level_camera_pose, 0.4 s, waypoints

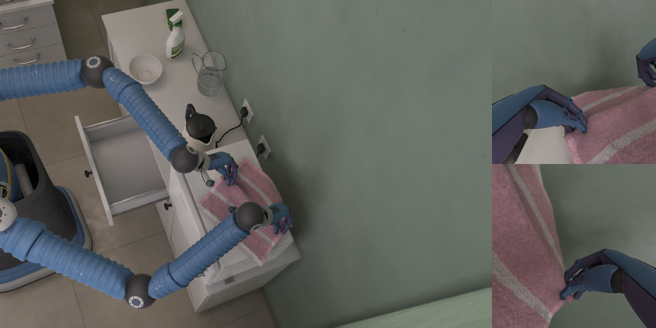R 388 1590 457, 35 90 -28, 69 -4 72, 1, tips 15 30 144, 27 45 142, 5 48 143, -10 42 138. L 219 1586 616, 42 86 -29, -69 9 -72, 0, tips 15 -35 144, 23 -41 141, 8 -48 143, -10 -45 136. Camera 2775, 16 91 39, 99 -17 0
R597897364535590472569496572001t500500500i500500500m500500500r500500500 L555896404542586471431509428000t500500500i500500500m500500500r500500500

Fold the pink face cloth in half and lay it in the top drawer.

R597887364535590472569496572000t503536494i492485492m500488494 L555886404542586471431509428000t503466493i494515491m497513493r500501500
